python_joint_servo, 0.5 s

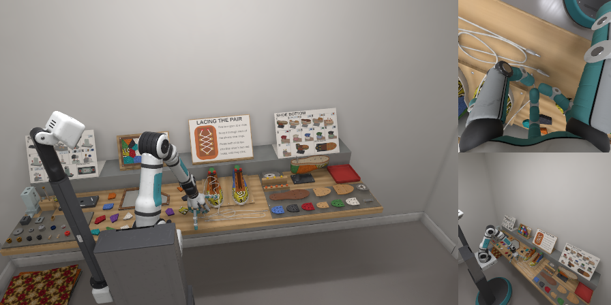R joints 24 19 134 -26 17 -55, 431 -198 42, 12 -20 -97, 57 82 -10, 13, tips 0 -15 133, 112 -36 130, 9 12 133, -9 11 132, -112 -36 130. Torso joints 693. Base. Camera -833 -279 1203, 85 -6 -53, -10 -99 -5
arm.servo_j([0.411, 0.334, 2.338, -0.461, 0.305, -0.953])
arm.gripper.move(0.013)
arm.move_thumb(0.000, -0.015, 0.133)
arm.move_index(0.112, -0.036, 0.130)
arm.move_middle(0.009, 0.012, 0.133)
arm.move_ring(-0.009, 0.011, 0.132)
arm.move_little(-0.112, -0.036, 0.130)
torso.move(0.693)
base.move(0.000, 0.000, 0.000)

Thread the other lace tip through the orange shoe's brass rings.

arm.servo_j([0.466, 0.394, 2.247, -0.122, 0.422, -0.756])
arm.gripper.move(0.014)
arm.move_thumb(0.000, -0.015, 0.132)
arm.move_ring(-0.009, 0.012, 0.133)
